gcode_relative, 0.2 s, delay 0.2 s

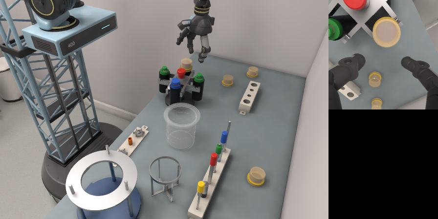R 574 272 202, -3 -2 -100, -82 57 1, 62, tips 0 -43 175, 30 115 165, 0 42 178, -30 115 165. Base. Camera 977 -676 746, -39 65 -65, 86 51 0

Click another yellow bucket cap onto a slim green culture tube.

G91 G1 X26.2 Y29.4 Z-19.8 A0.1 B-0.1 C-4.2 S62.3
M100 (index) 0.0 1.7 -1.4
M100 (ring) 0.0 1.5 -1.7
